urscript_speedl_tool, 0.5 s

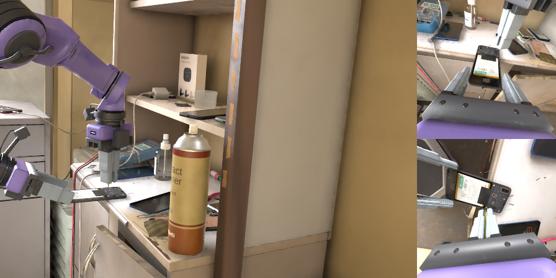R -206 297 984, 1 100 0, 58 -1 82, 7. L -303 333 968, 81 41 41, 45 0 -89, 72. Camera 350, 1 19 98, 100 -7 0

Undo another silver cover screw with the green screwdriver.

speedl(in_tool([0.001, 0.000, -0.005, 0.00, 0.00, 0.00]), a=5) # right
rq_move(254) # right
speedl(in_tool([0.000, 0.000, 0.000, 0.00, 0.00, 0.00]), a=5) # left
rq_move(67) # left
